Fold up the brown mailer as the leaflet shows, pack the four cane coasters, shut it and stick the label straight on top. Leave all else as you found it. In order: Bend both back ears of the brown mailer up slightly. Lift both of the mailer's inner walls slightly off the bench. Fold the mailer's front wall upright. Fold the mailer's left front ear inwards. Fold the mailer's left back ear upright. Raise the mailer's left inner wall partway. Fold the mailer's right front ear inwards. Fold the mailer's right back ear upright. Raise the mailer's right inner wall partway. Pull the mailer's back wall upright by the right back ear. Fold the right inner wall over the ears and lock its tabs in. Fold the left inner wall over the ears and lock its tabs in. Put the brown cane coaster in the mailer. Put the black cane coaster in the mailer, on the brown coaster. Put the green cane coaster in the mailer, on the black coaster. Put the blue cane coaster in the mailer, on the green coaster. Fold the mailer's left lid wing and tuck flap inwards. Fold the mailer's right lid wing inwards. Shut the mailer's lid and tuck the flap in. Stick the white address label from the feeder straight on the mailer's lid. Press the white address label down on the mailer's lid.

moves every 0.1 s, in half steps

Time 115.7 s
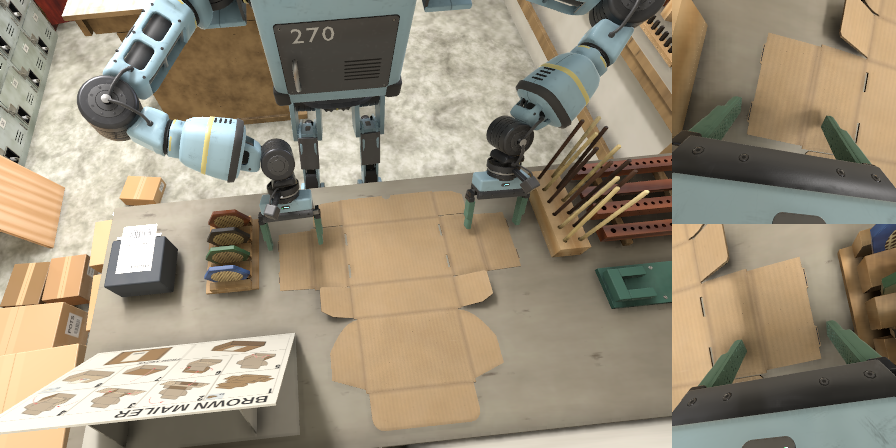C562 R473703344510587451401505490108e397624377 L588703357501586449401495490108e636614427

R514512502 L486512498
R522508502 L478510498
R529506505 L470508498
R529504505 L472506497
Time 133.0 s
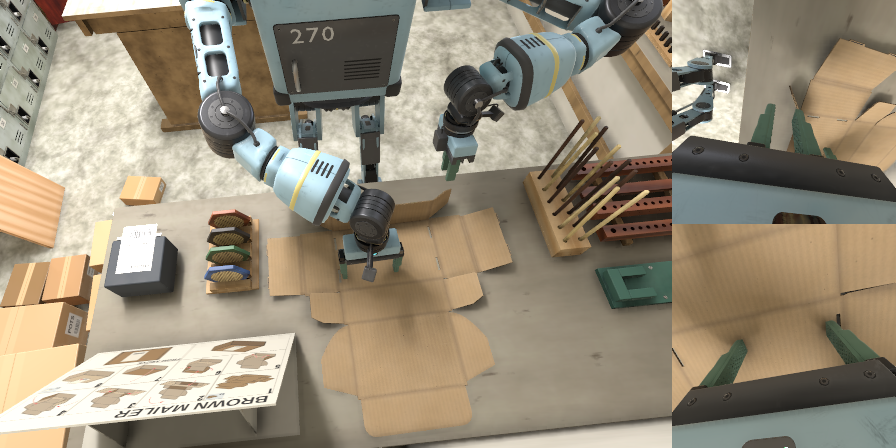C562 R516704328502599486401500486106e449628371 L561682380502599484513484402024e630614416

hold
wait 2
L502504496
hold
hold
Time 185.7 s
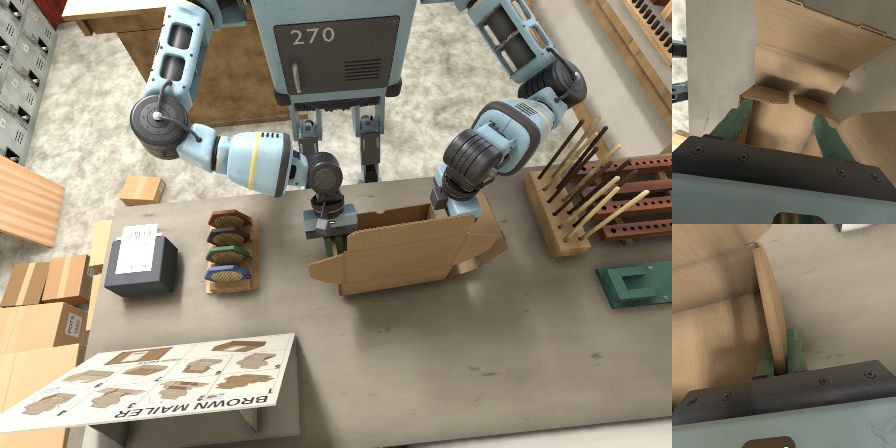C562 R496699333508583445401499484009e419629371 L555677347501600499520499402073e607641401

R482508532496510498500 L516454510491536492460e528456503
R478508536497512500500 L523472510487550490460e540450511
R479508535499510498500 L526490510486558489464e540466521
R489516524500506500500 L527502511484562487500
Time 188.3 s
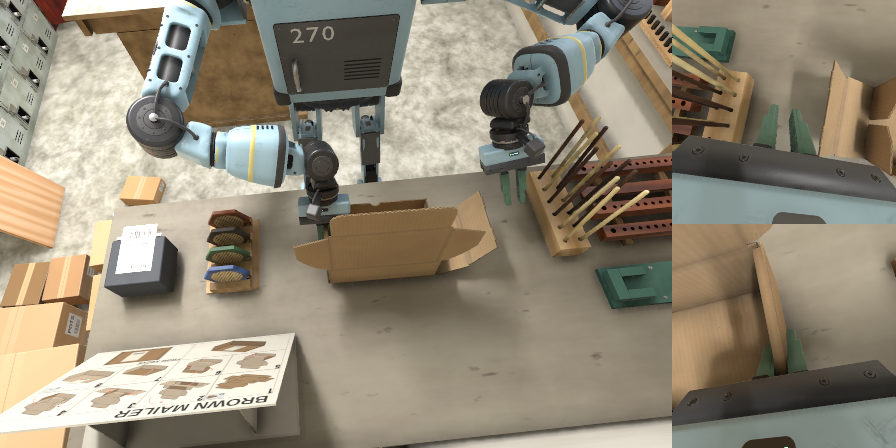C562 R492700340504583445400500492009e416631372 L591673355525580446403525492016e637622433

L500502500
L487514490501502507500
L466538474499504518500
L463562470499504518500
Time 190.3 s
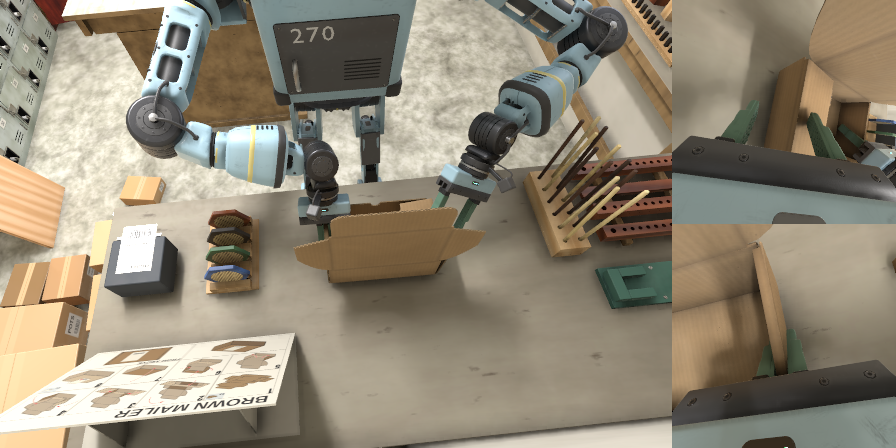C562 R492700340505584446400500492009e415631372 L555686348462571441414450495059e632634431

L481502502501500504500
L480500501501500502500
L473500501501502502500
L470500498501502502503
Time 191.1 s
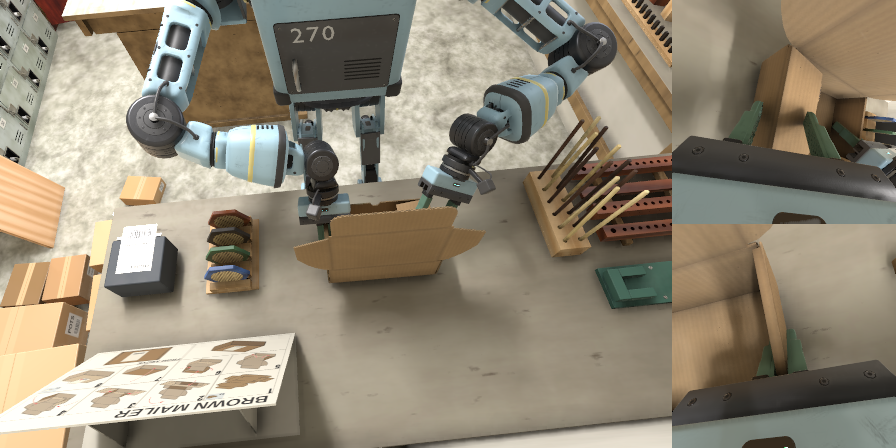C562 R492700340505584445400500492009e415631373 L546687347465573442411454495055e628638425

L500524484502500465500
L503524485501500463484
L507524487503498462500
L508524488502500465489
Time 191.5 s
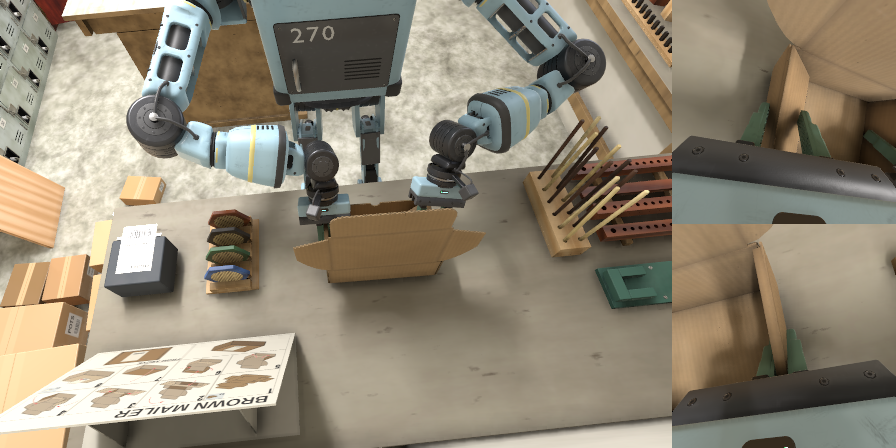C562 R492701340504584446400500492009e416631373 L547692344487581443402480494033e621641416

L511526488502500470500
L509530492501500479492
L515534496501498479500
L515536496502500483493
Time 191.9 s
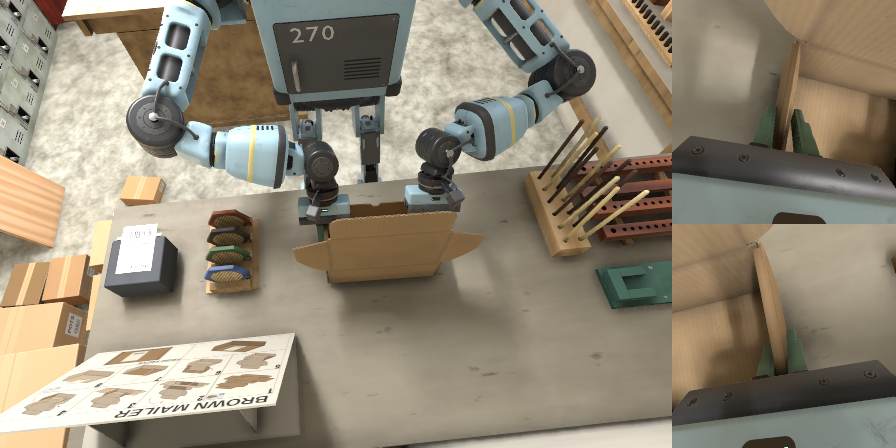C562 R492701340504585447400500493009e416631373 L549697343501582443400497495017e616643411

L516530497502500490500
L512524498502498496492
L510516500500498497500e500498497
hold
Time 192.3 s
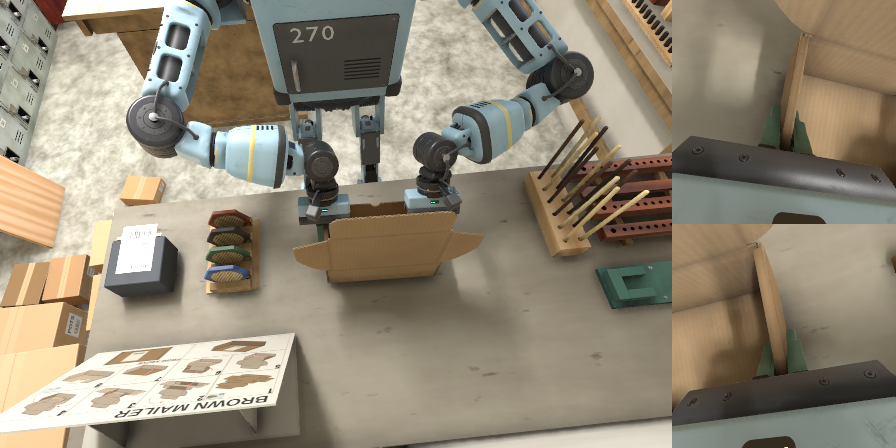C562 R492701340504584447400500493009e416631372 L550699343503582444400500494010e615644410

hold
L507514499500500500497
hold
hold
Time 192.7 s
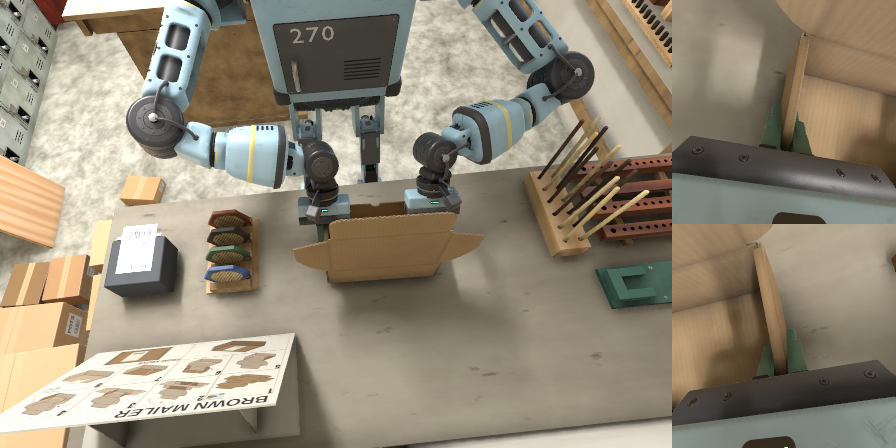C562 R492701340504585447400500493009e416631372 L550699343504583444400500494009e615643410

hold
hold
hold
hold
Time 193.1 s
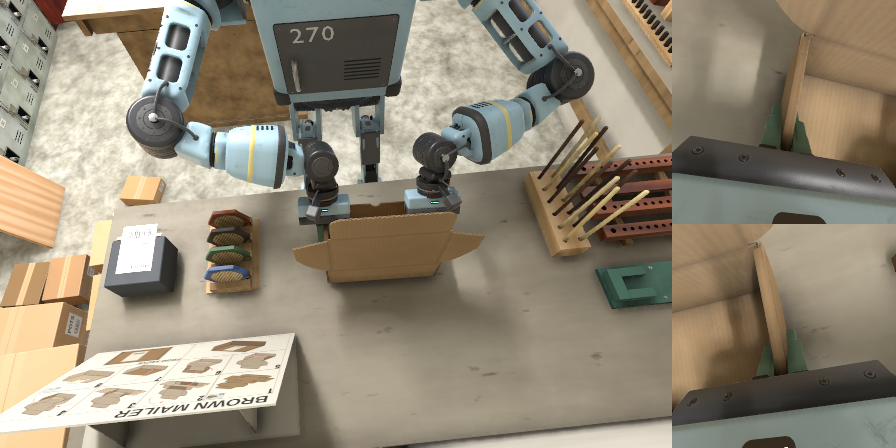C562 R492701341504585447400500493009e416631372 L550699343504583444400500494008e615643410

L506520501
L506528501
L506534501
L505540503
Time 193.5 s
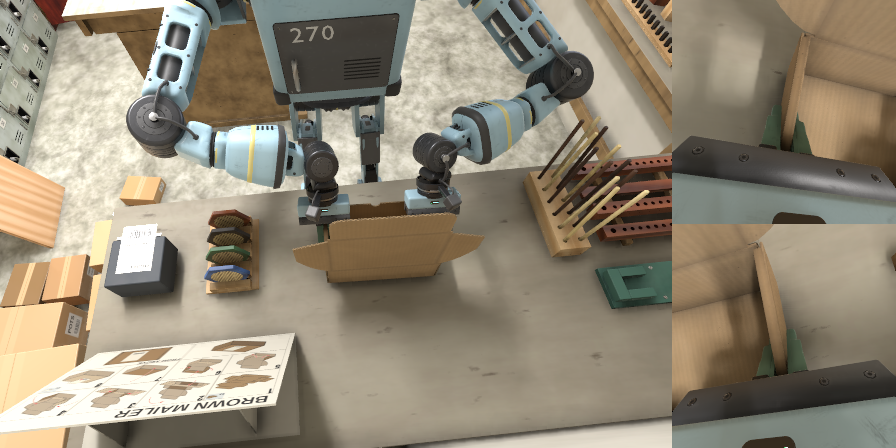C562 R492701341504585447400500493009e416631372 L550699343503583444400500494009e615643410

L507544505
L505546506
L506550508
L505550509500502500504
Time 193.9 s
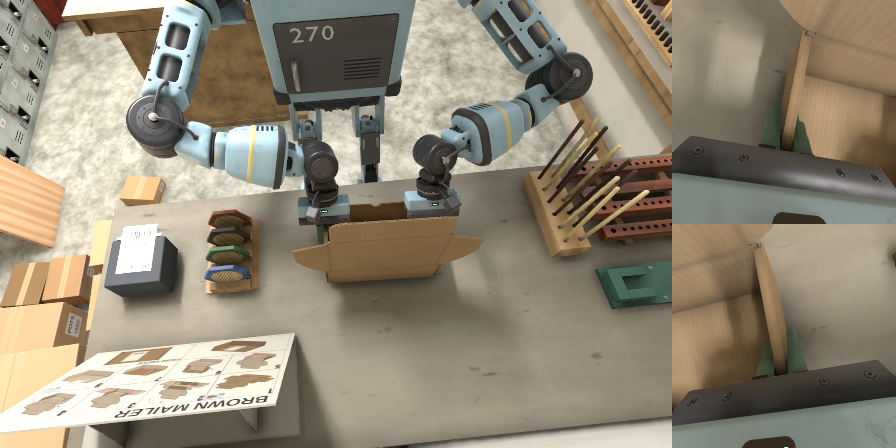C562 R491701341504586448400500493009e416631372 L550700343503583445400500494009e614644410

L505550509
L505550509497500500500
L508548507
L508548504
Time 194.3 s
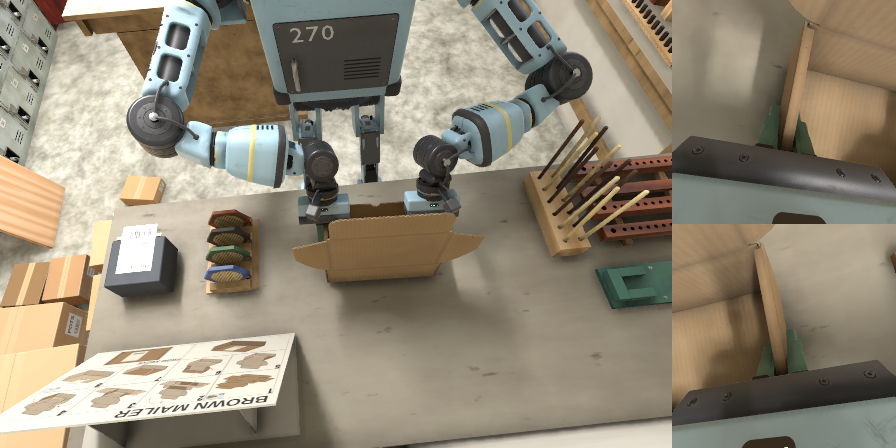C562 R491701341504585447400500493009e416631373 L549701344502585448400499495013e614644410

L508548504490500498497
hold
hold
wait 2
R501504489493500501517 L507520497487500500516
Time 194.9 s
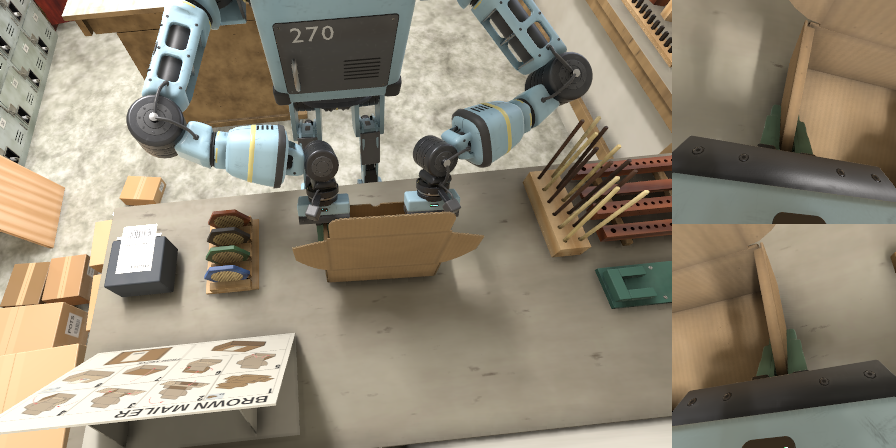C562 R491701341504585447400500493009e416631372 L550701344503586449400500495010e614644410

R500496484493502501500 L508498494
R499494483 L507494492
R500490490493502501504 L505488493486500498506
R500454497 L502458499
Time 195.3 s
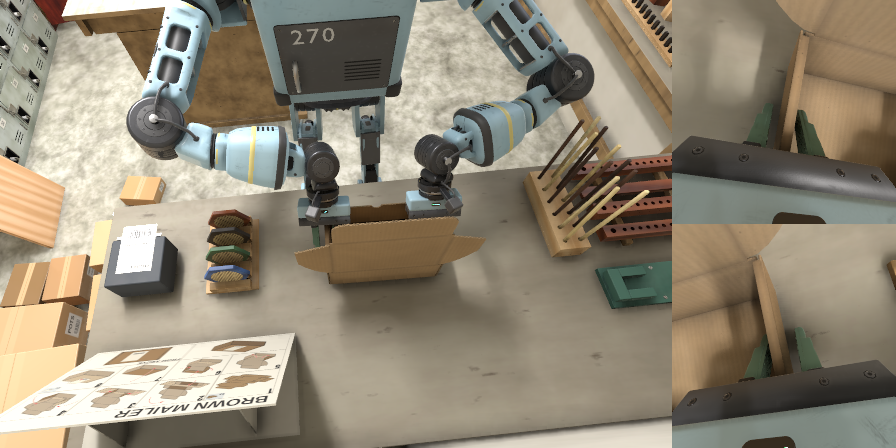C562 R491699339502583445400500495030e416630372 L551699343504584445400501494030e615644410

R498414501499502498504 L501424502496500501510e513464494
R484400505502514496500 L505406503501500502500e518452491
R464412513508532494500 L515410509505500503500e522452498
R447440520514550492500 L534424519512500506500e535452515
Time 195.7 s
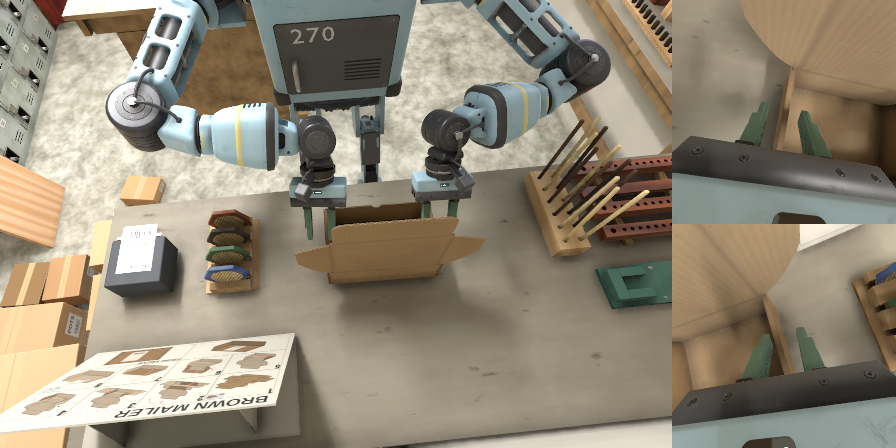C562 R488679340499584446400503506034e412621371 L552681344503584445400499494040e619635409

R433464526514562489500 L554432526516500507500
R429480529516568487500 L565442533520502509500
R429482529516570487500 L570444536520502509500
R429482529516570487500e462490513 L570446536520500509500
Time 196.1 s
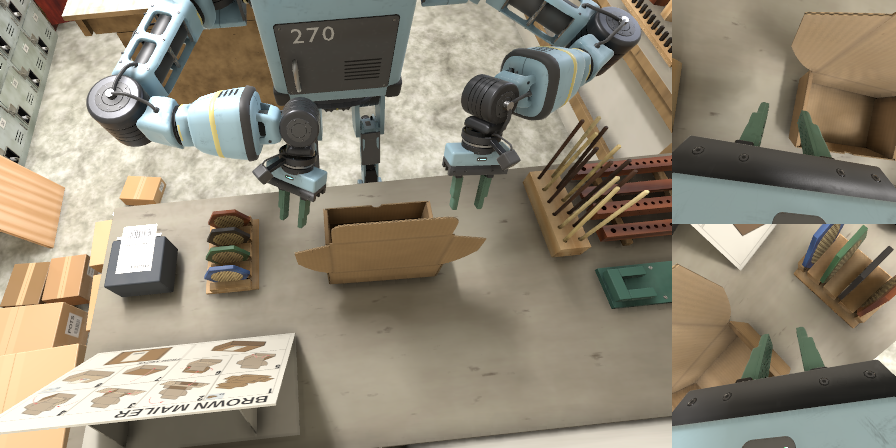C562 R473672345483590460416508553034e405620373 L565666351497590456400494495040e630624418

R429482529517570489500e458462511 L565452533520500509500
R430480531517570486500e454456516 L540470521513500507500
R430480531517570486500e448462524
R424488530516570487500e440472533
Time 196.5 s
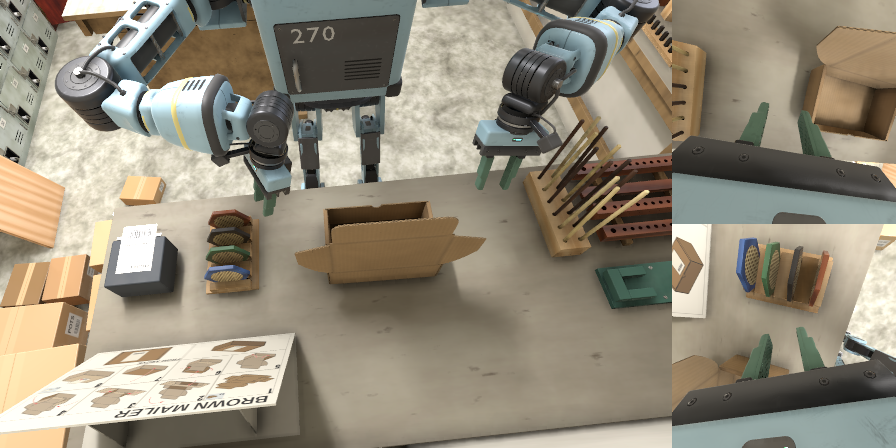C562 R458667352477596482454506589034e394612377 L574658355492593464401489494040e635618426

R416500527514566489500e431488542
R411530518511546491500e429508552 L500504500502500499500
R414554508507522497500
R446540503503508500500
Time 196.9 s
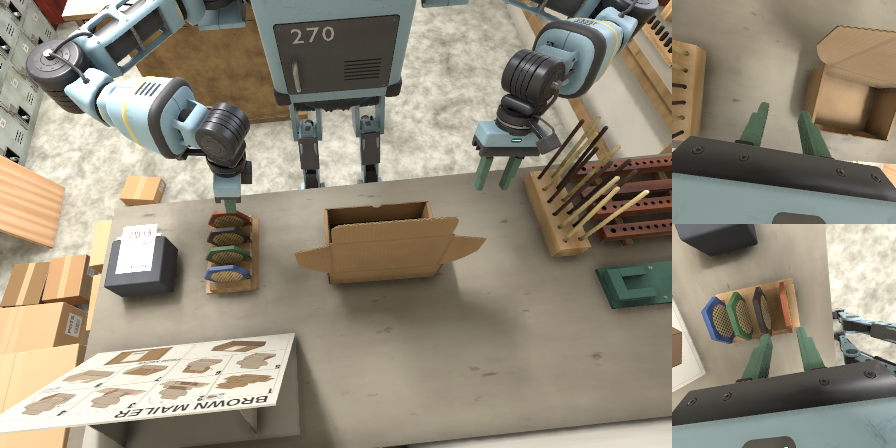C562 R439672355480598497488500599034e379612387 L574658355492593465401490494040e634618425

R483518501
hold
R502502499
R497508500
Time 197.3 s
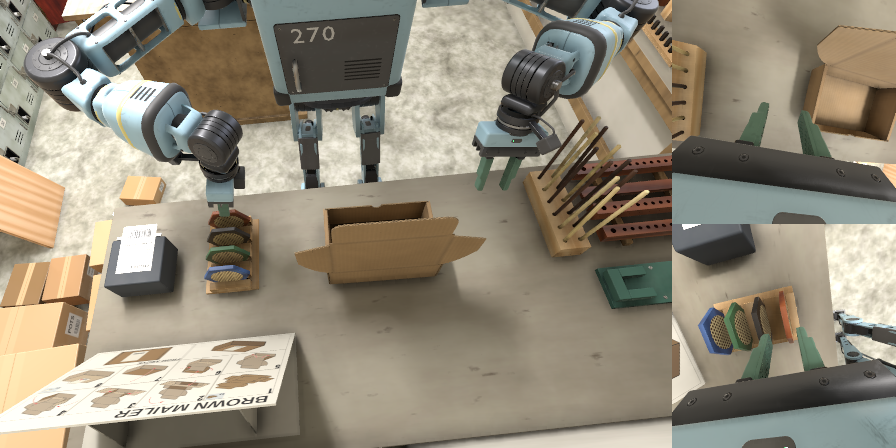C562 R437674355479598498489500599034e378613388 L574659355492593465401490494040e634618425

R488532502
R484558503500502500500
R483568501
R487562500
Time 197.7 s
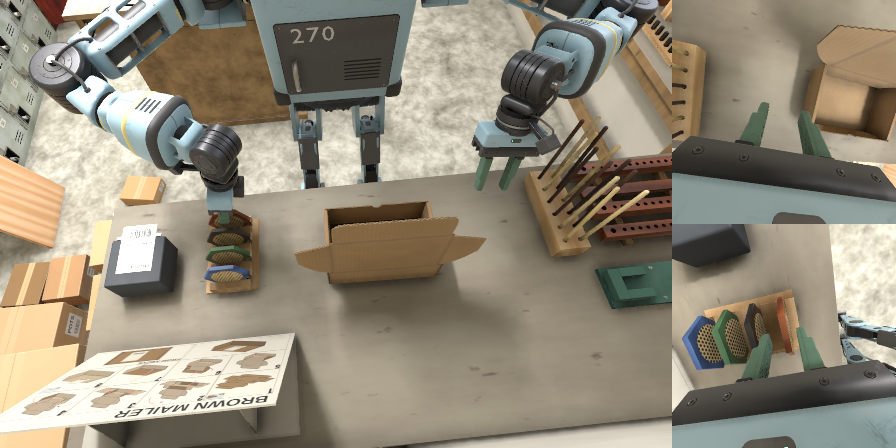C562 R434683355479598498490500599034e377617390 L574659355492593465401490494040e634618425

R493538501
R497514500
hold
R500502500500500500473
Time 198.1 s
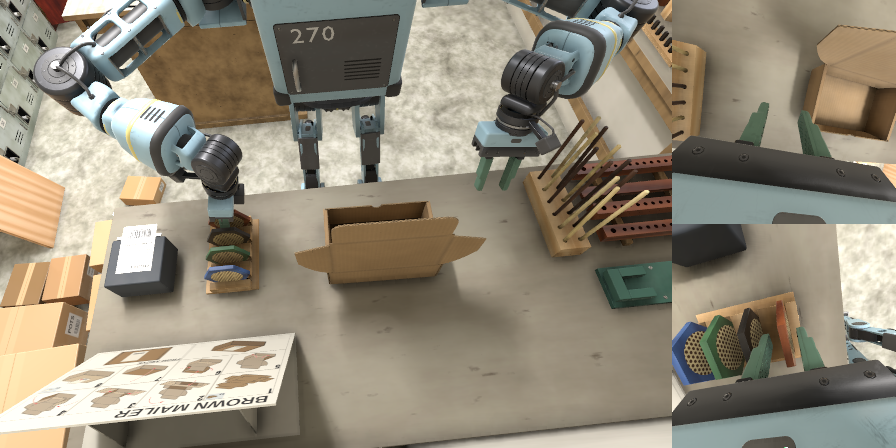C562 R433688355479598498490500599034e377619391 L574659355492593465401490494040e634618425

hold
hold
hold
hold
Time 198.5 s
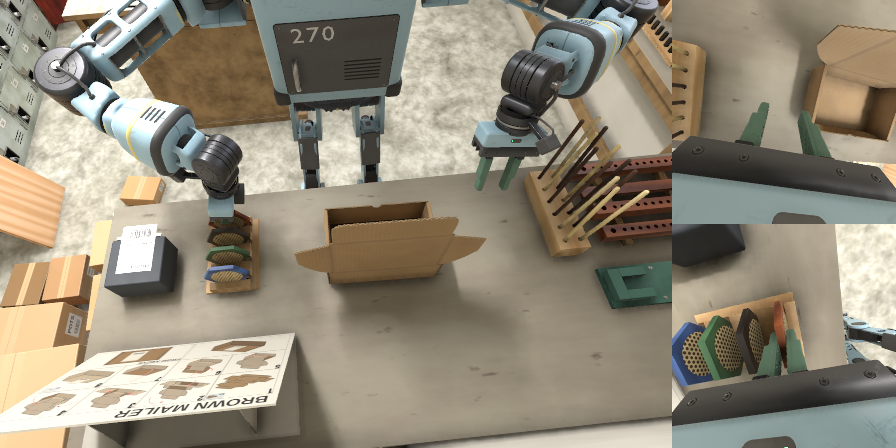C562 R433689356479598498490499599008e377619391 L574659355492593465401490494040e634618425

hold
R502500499499500498497
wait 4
R500454497
R506410498499496498500
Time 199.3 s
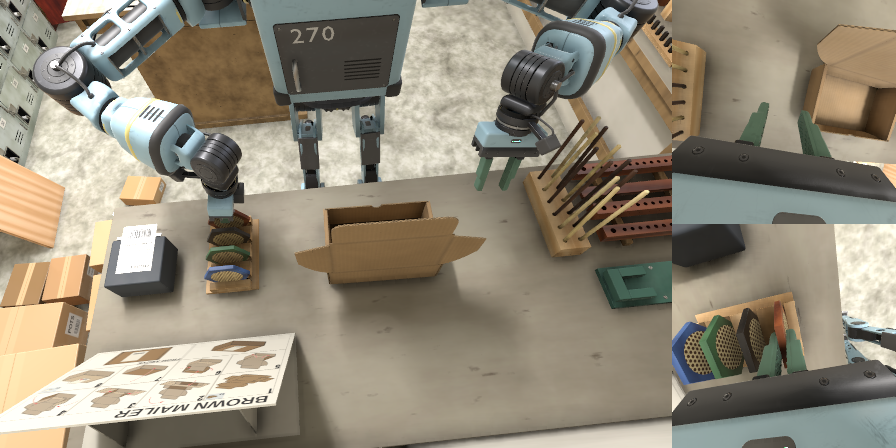C562 R433685356480598498490499599008e376618391 L574659355492593465401490494040e634619425

R533400494491482492500
R566422490487464484500
R596448485482450478500e519480479
R614470482476440473500e522492477
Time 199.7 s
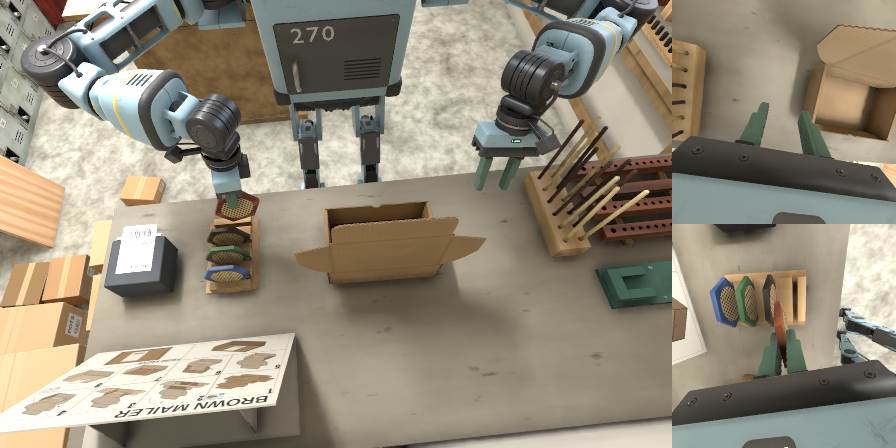C562 R446668353492599486467511594008e378611388 L574659355492593465401490494040e634618425

R623482483475436472500e527506476
R627488482476436470500e531516475
R634492482476436470500e540520473
R641502481476438470500e549528468
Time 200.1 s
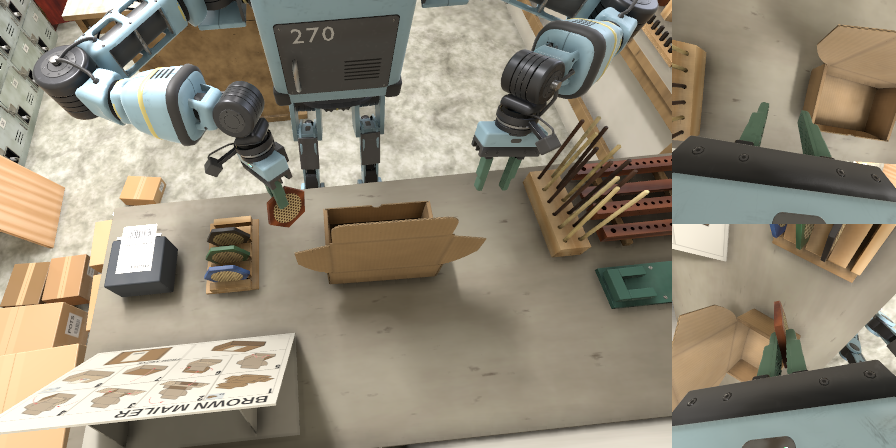C562 R473664350523593472433536565008e385614383 L574659355493593465401490494040e634618425

R644512481477440472500e558536466
R647520482479440474500e566542467
R645522483479442474500e573542469
R641526484479444474500e578542473
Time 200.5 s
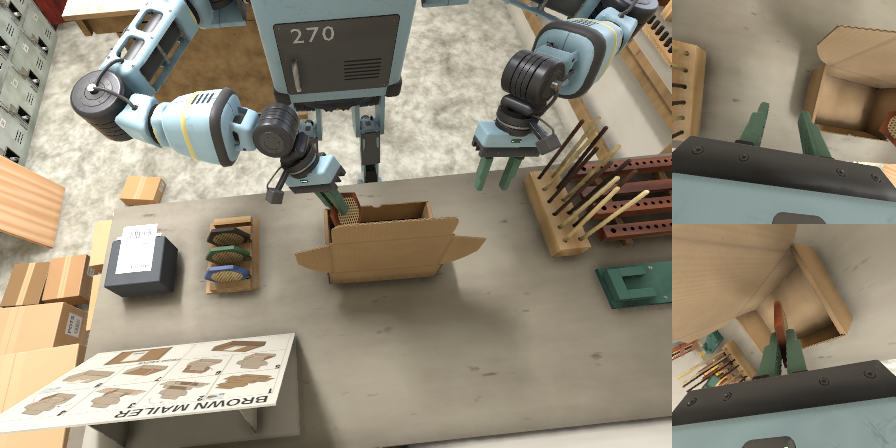C562 R505667347553581475423558525008e399621376 L574659355493593465401490494040e634618425

R630540485481450477500e579546477
R612552486484460480500e577546487
R576576490490476488500
R543590493495490494500
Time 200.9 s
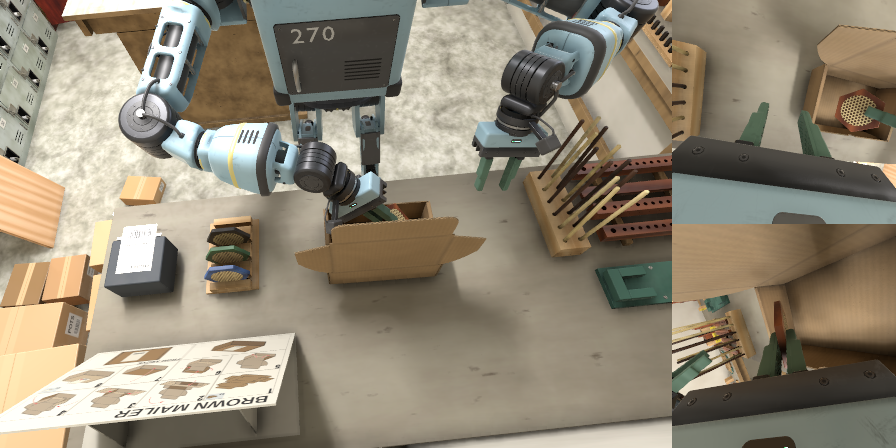C562 R528678344570570485429570495008e415631373 L574659355493593465401490494040e634618425

R516588497
R504568499500500500540
R502536499500502500540
R500514500500502500540
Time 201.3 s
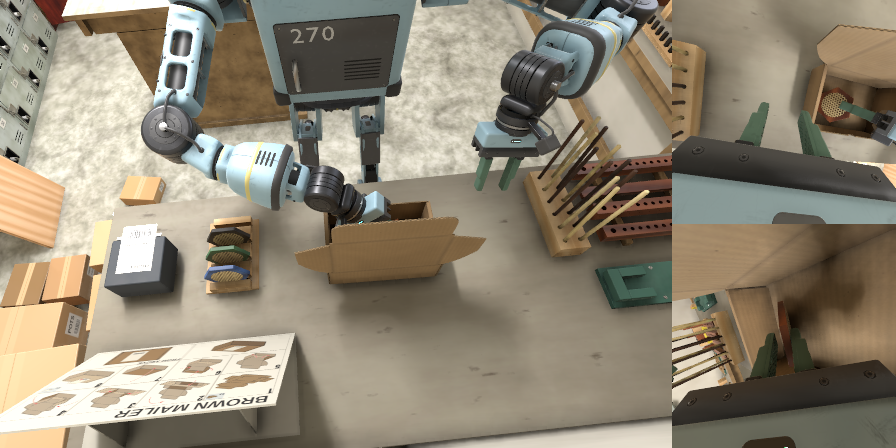C562 R531692344570569485429571494026e419638374 L574659355492593465401490494040e634618425

R500504500500500500540
R498502501500500500540
R500500500500500500540
R499500498500500500540
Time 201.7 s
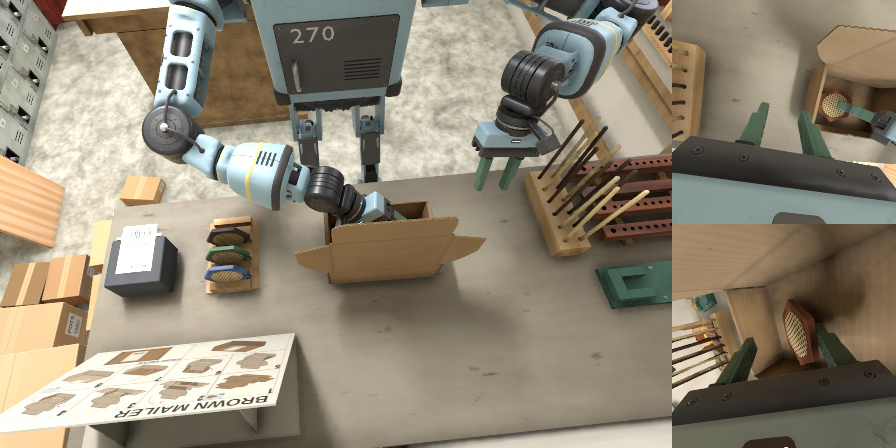C562 R531692344571569485429571494084e419639375 L574659355492593465401490494040e634618425

hold
hold
hold
R497500500
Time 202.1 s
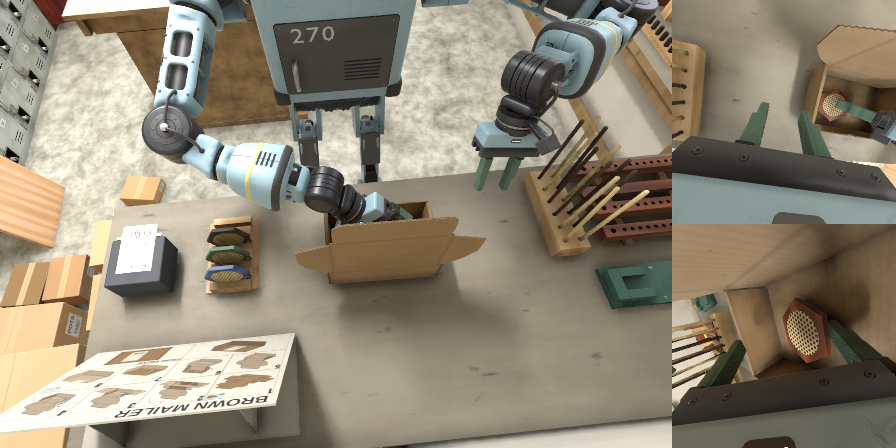C562 R531692344571569485429571494110e419638375 L574659355492593465401490494040e634618425

R487502500
R474496500501500502460
R469456500501500502460
R464410500499500506460
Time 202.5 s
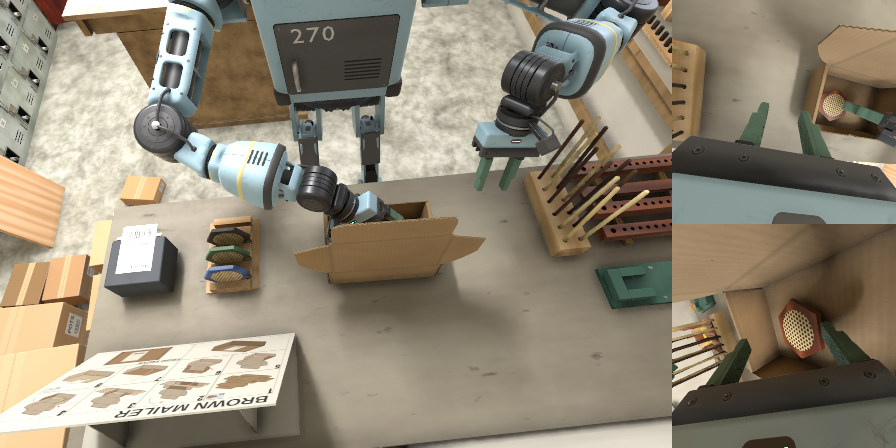C562 R526689344570570485429570494087e415636375 L574659355492593465401490494040e634619425

R449390510499502518460
R430396518501508530461
R407422516508526535500e457412494
R391448508515546534500
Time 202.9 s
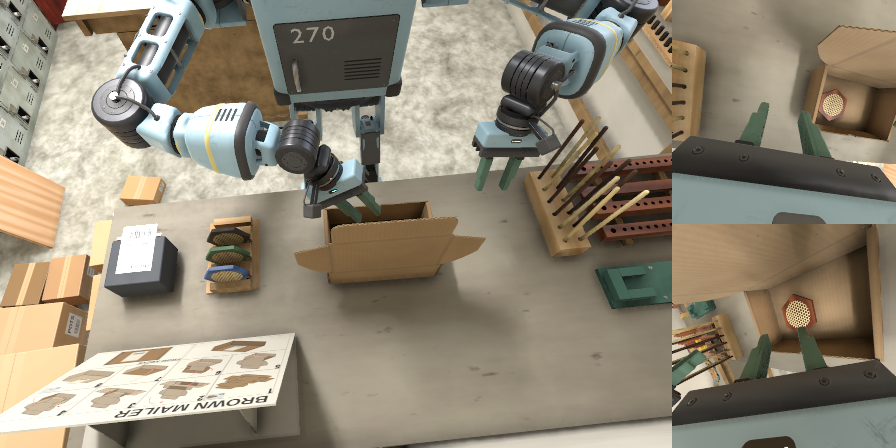C562 R512668346555581481417556502034e406619373 L574659355492593465401490494040e634618425

R388476501519560531500
R394492496520566525500
R398502495519568523500
R399504496519568523500
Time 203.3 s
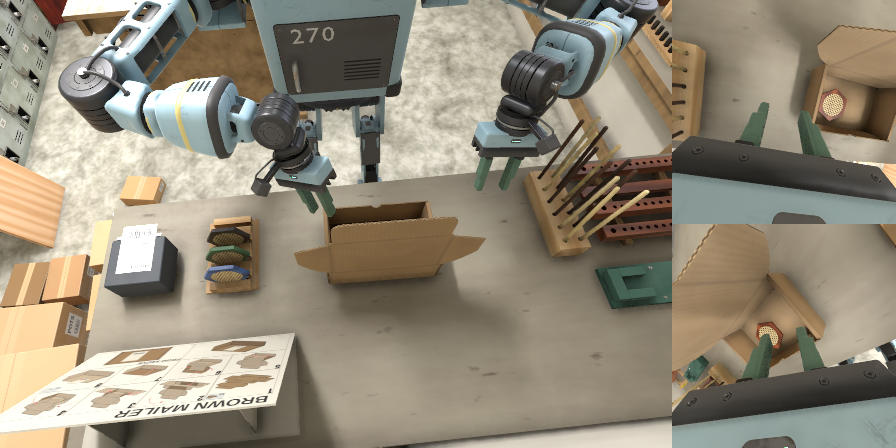C562 R489665346527593474420536547034e398611375 L574659355492593465401490494040e634619425

R398502498519568523500
R398502500520568522500e480480511
R398502500519568523500e480480511
R399502502519568523500e480486511
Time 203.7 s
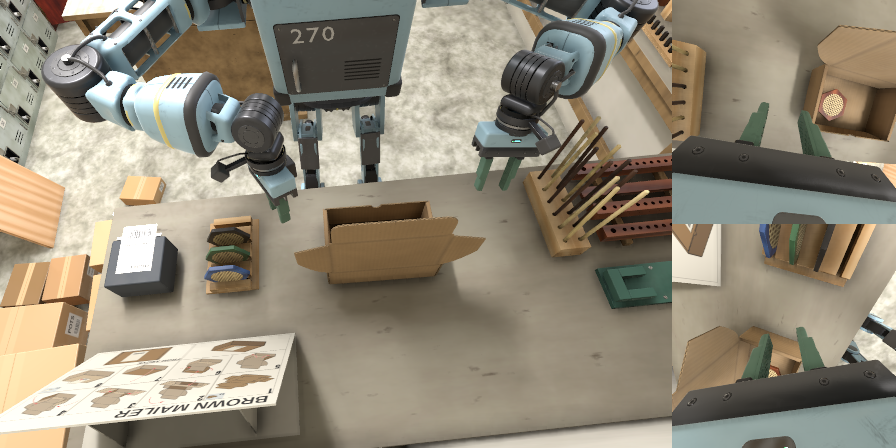C562 R467665345499598481450516585034e393607377 L574659355492593465401490494040e634618425

R394510503518564522500e474496516
R392518500516558520500e468502521
R396540499511540514500e459514528
R408558497505520506500e455522534
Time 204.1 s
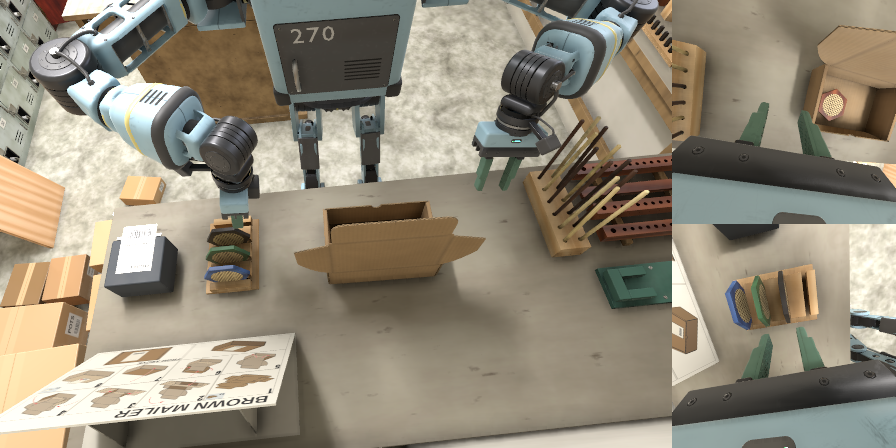C562 R444669345480598497487501599034e386608382 L574659355492593465401490494040e634618425

R445542498
R482514499
hold
hold
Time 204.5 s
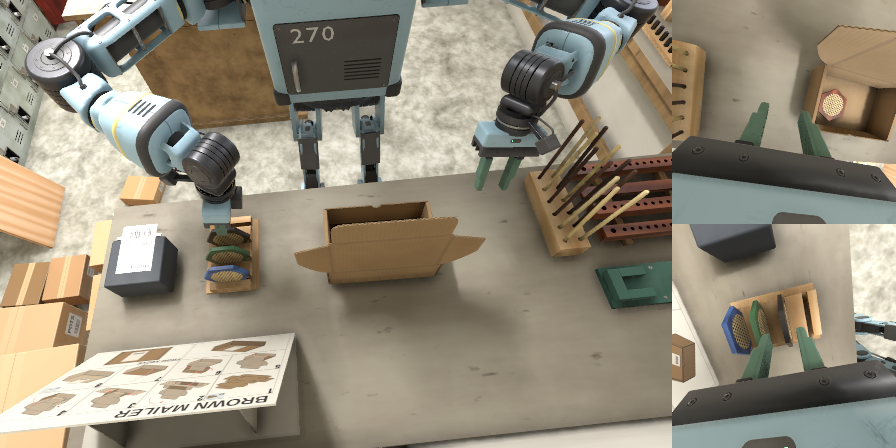C562 R437675345480598498490500599034e382610385 L574659355492593465401490494040e634618425

hold
hold
R500498500
R501496502
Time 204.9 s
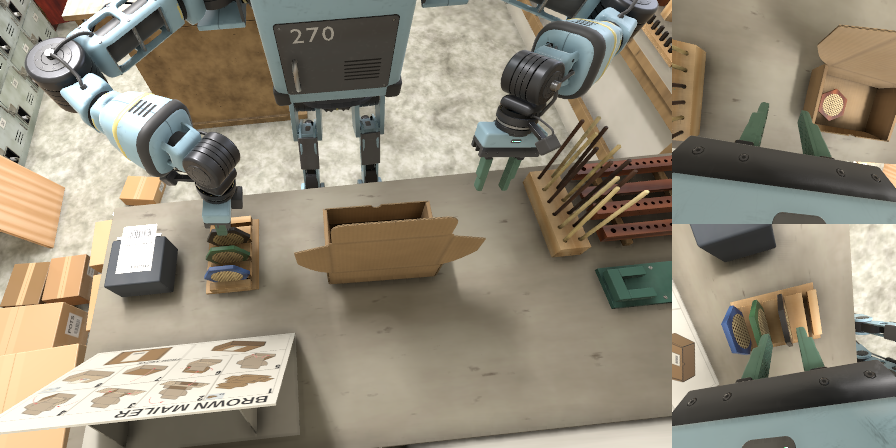C562 R437675345480598498490500599034e382610385 L574659355492593465401490494040e634618425

hold
hold
hold
R493528501
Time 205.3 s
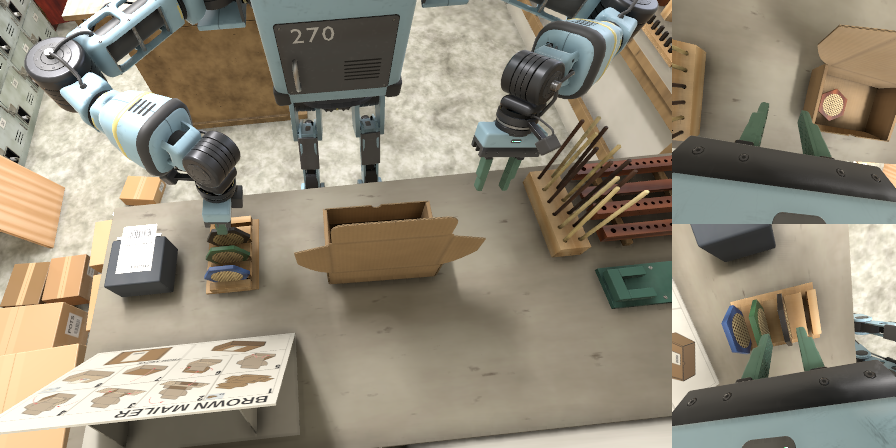C562 R437675345480598497490500599034e382610385 L574659355492593465401490494040e634618425

R486554501
R484564500
R489556499
R493534501
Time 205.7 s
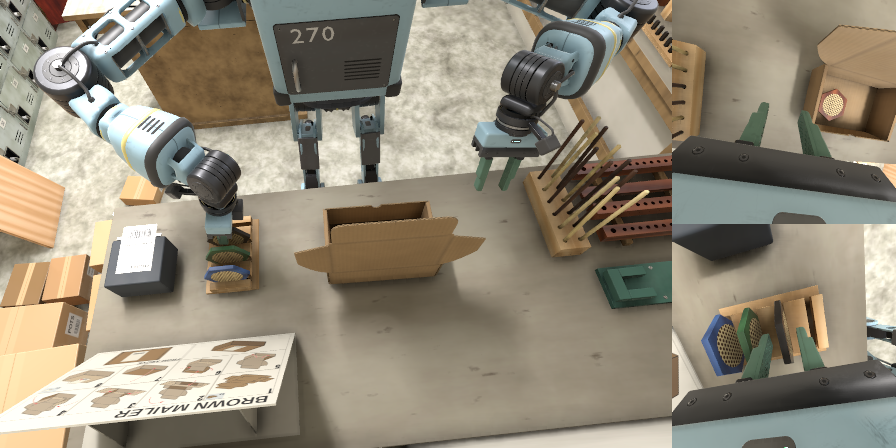C562 R434688345480598498490500599034e381615386 L574659355492593465401490494040e634619425

R497512500500500500500
hold
R500500500500500500473
hold
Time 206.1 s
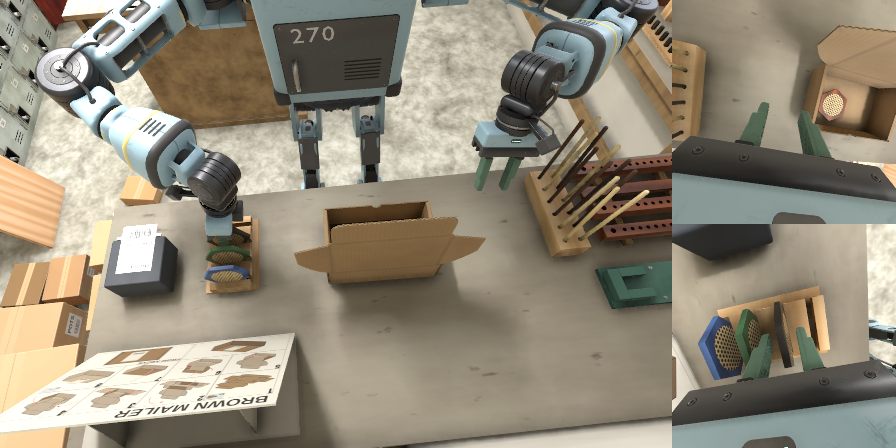C562 R434688345480598498490500599025e381616386 L574659355492593465401490494040e634618425

hold
hold
hold
hold
R500500500500500500497
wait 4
R501454502
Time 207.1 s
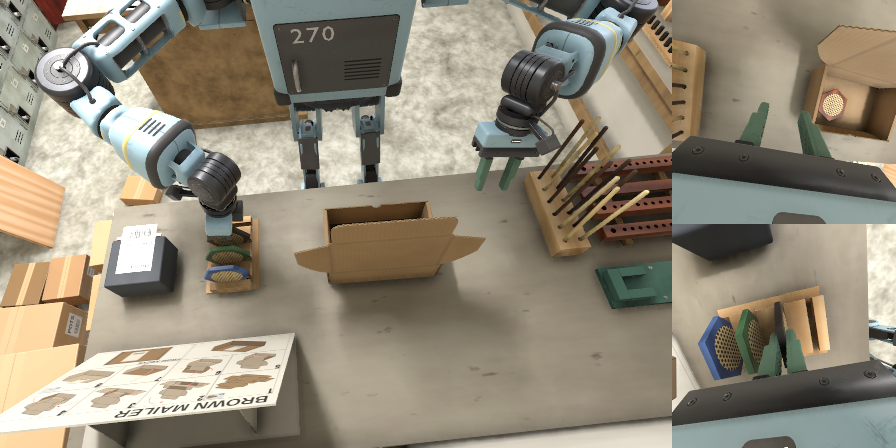C562 R434688345480598498490500599008e381616386 L574659355492593465401490494040e634618425

R506410501499498498500
R532402498494484492500
R563422498489466486500
R591448498482452478500e508478491
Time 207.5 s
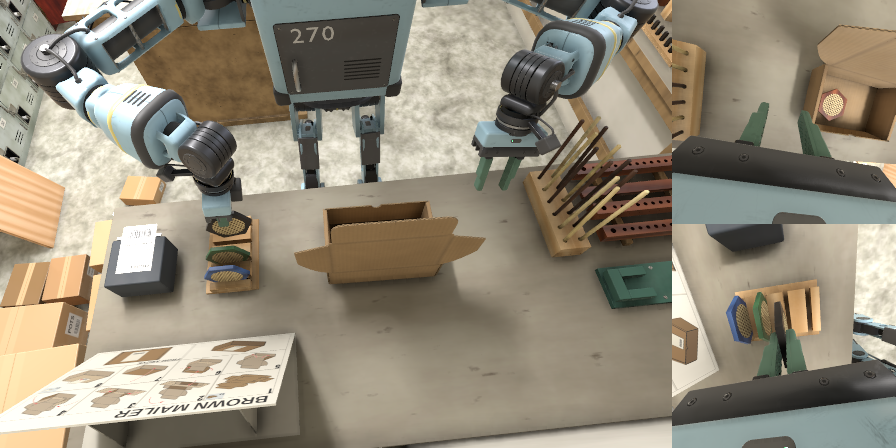C562 R441670345486599491477506597008e380609386 L574659355493593465401490494040e634618425

R608470497477442475500
R617482498476438473500
R622484499476438470500
R628490499476438470500
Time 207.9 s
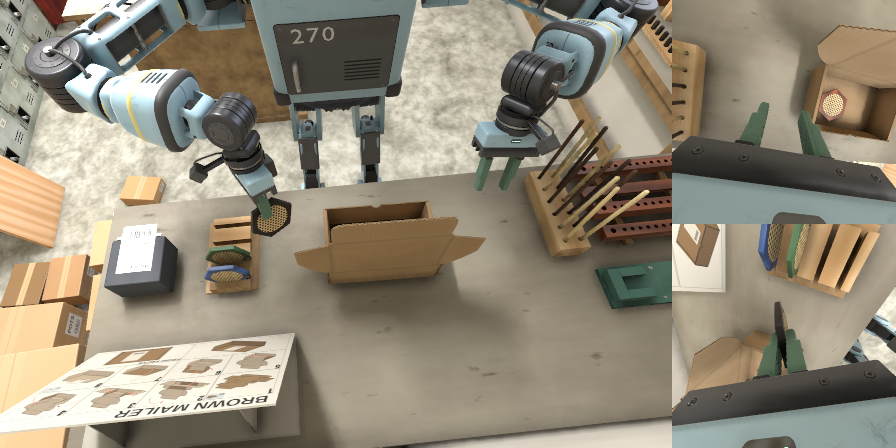C562 R465664345514596474441529576008e384609383 L574659355492593465401490494040e634619425

R634498497476438470500e538522474
R640506495477438472500e549528471
R646512496477438472500e559536468
R644516497477440472500e566540470
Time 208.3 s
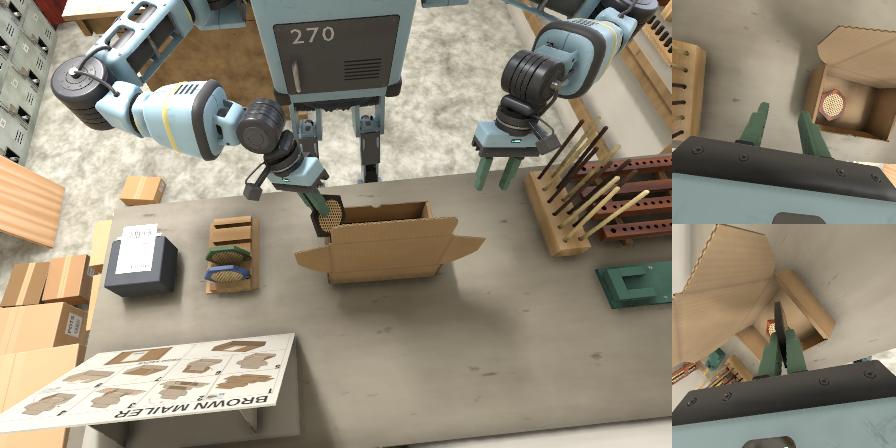C562 R495665345546585473424553536008e394615377 L574659355493593465401490494040e634618425

R642522498479442474500e573544472
R630532495480450475500e575546478
R610552496484460480500
R572576496490476488500
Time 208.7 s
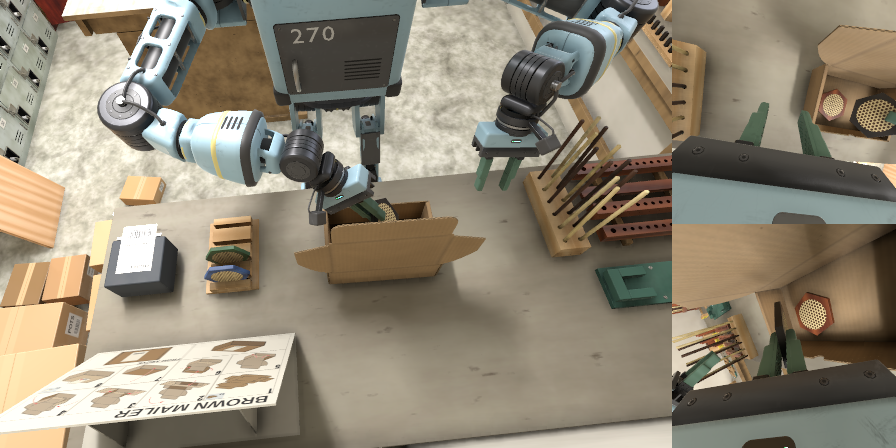C562 R523672345568571483428569499008e410624372 L574659355493593465401490494040e634619425

R540588496496490495500
R516584497499498498500
R506566498500500500540
R500536497500500500540
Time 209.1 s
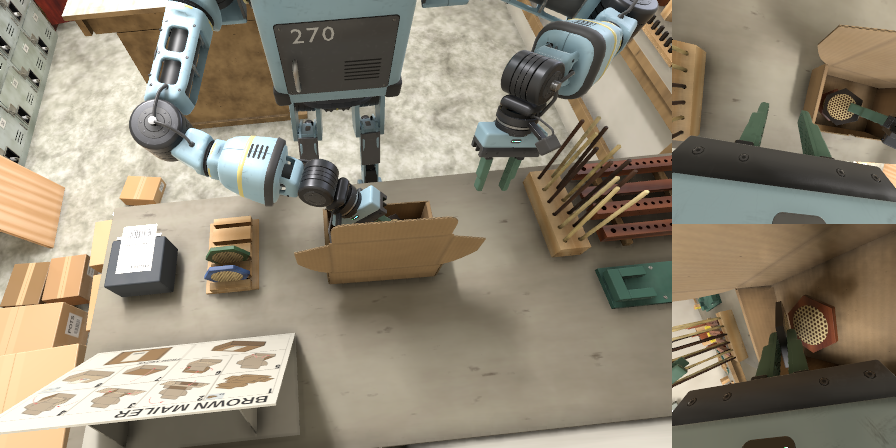C562 R529688344570569485429571494018e417634373 L574659355493593465401490494040e634619425

R500512500500500500540
R498502501500502500540
R498502501500502500540
R499500498500500500540
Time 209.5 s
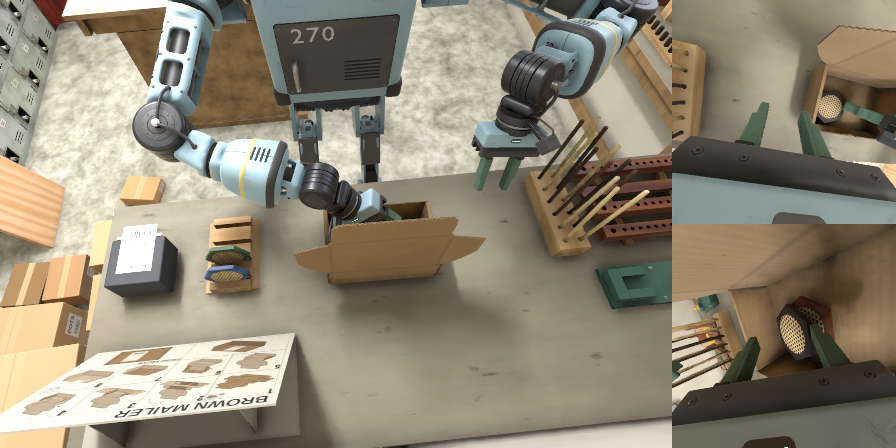C562 R529690344571569485430571495075e417635374 L574659355492593465401490494040e634619425

R499500498500500500535
hold
hold
hold
hold
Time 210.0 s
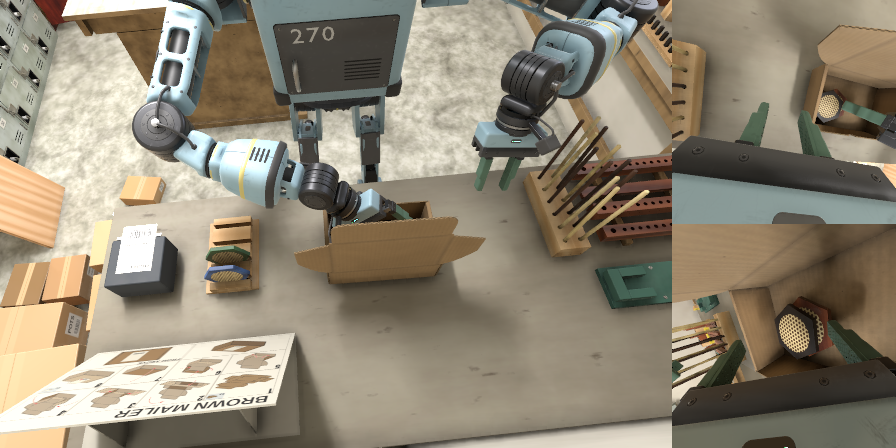C562 R528690344571569485430571495110e417635374 L574659355492593465401490494040e634619425

R487502500
R473496499500500500460
R469456500500500503460
R466410502499500506460
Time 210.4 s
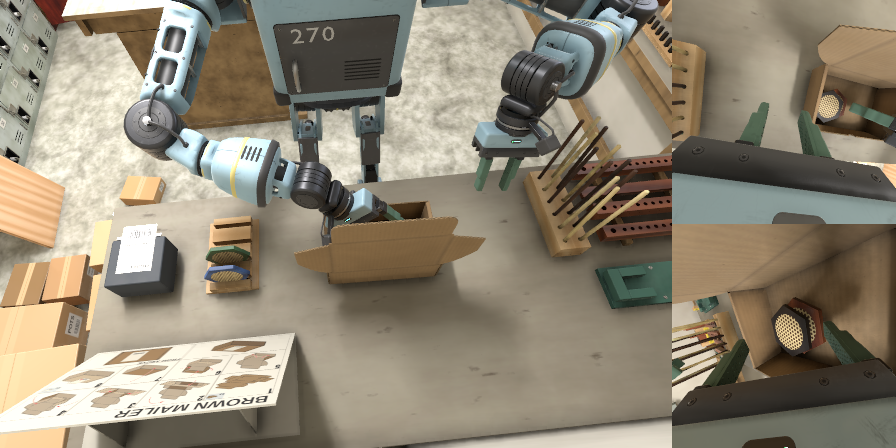C562 R524686344570570485429570495093e412633374 L574659355492593465401490494040e634619425

R452390511499502518460e460414489
R430398518501506530460e462402492
R408422510508526535470e462412500
R394450496515546534500e462430507
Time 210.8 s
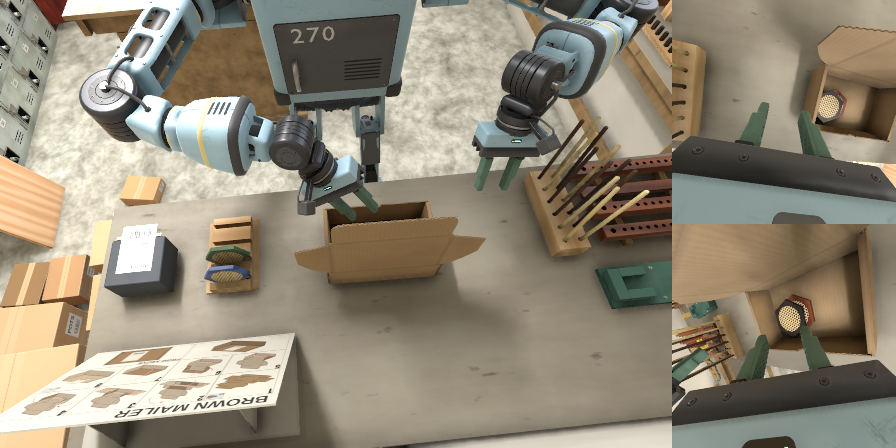C562 R509665346555581480417556502036e404614373 L574659355492593465401490494040e634618425

R393480486519560531500
R400496481520566525500
R401504479520568522500
R402506481519568523500
